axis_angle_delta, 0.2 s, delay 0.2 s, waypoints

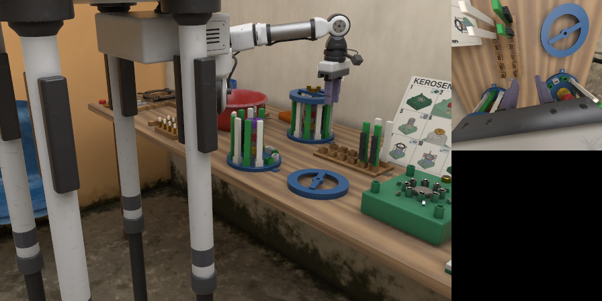R 757 30 219, -1 -1 -100, -99 -15 1, 34. Base. Camera -345 -803 558, 59 73 -35, 78 -63 0

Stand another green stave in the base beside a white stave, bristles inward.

position: 4.2 -8.2 -1.8; rotation: -0.02 -0.01 -1.00 7.0
base: 0.0 0.0 0.0
